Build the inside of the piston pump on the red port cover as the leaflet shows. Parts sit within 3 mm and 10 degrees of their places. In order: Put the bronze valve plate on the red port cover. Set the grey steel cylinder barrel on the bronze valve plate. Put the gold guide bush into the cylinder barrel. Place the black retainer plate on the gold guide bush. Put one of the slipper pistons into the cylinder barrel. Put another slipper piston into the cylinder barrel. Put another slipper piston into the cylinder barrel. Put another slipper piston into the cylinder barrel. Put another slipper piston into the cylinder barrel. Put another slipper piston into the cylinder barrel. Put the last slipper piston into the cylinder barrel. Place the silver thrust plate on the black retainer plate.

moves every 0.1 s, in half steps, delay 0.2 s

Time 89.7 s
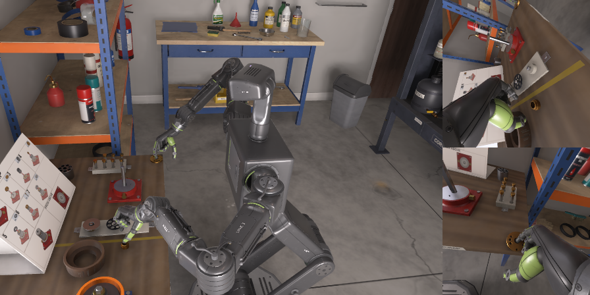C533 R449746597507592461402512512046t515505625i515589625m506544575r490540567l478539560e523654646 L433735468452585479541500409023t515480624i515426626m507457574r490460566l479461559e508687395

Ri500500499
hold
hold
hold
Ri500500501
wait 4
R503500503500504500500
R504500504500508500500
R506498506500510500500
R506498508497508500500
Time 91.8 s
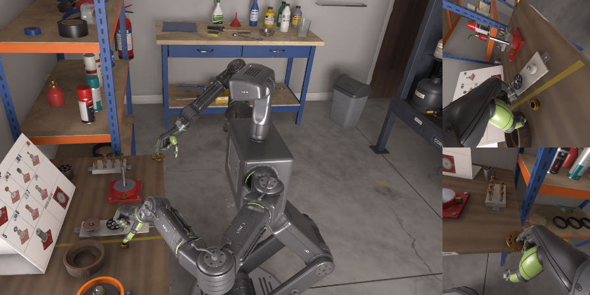C533 R450746601500591458404512527046t515505625i515589625m506544575r490540567l478539560e529656646 L433735468452585479541500409023t515480624i515426626m507457574r490460566l479461559e508687394

R503498503500504500500
hold
hold
Ri500500501
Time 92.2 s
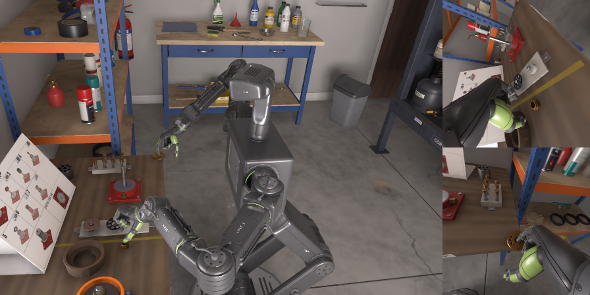C533 R451746602499591458406513530047t515505625i515590625m506544575r490540567l478539560e530656646 L433735468452585479541500409023t515480624i515426626m507457574r490460566l479461559e508687395

Ri500499501
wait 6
R501484499
R501472499499502501500
R496476501500506503500
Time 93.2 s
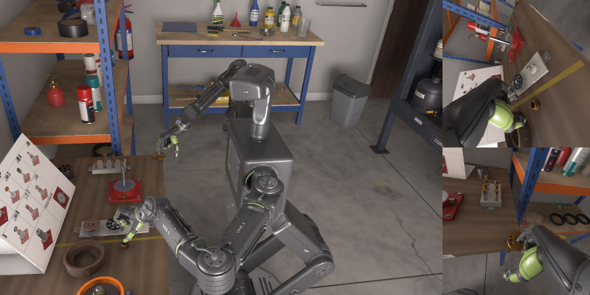C533 R451745602499591458406513531046t515505625i515589626m506544575r490540567l478539560e530655646 L433735468452585479541500409023t515480624i515426626m507457574r490460566l479461559e508687395

R487486504502512507500
R482496505499516510500
R480500506499518513500
R479502507500518511500
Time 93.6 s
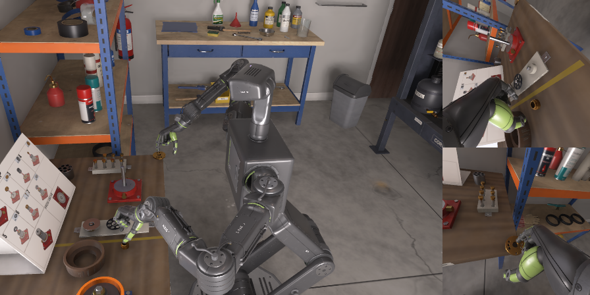C533 R448742603491590458408509538046t515505625i515589626m506544575r490540567l478539560e532657647 L433735468452585479541500409023t515480624i515426626m507457574r490460566l479461559e508687395

R479502505500518511500
R479504505500518511500
R482506505499514510500
R490514502500508506500
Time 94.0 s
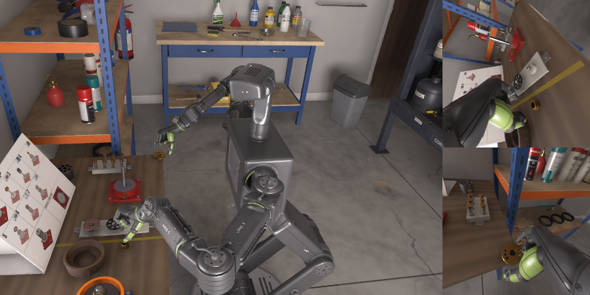C533 R443743605478589460414501550046t515505625i515589626m506544575r490540567l478539560e532666649 L433735468452585479541500409023t515480624i515426626m507457574r490460566l479461559e508687395

R497522500
R500522500
R501516499
R501508499
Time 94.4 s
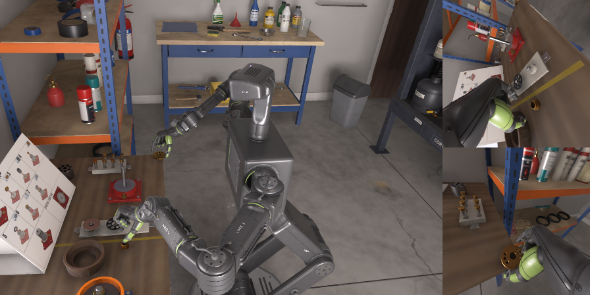C533 R441747605474588460415499553046t515505625i515589626m506544575r490540567l478539560e530670650 L433735468452585479541500409023t515480624i515426626m507457574r490460566l479461559e508687394

R501504499
hold
hold
hold
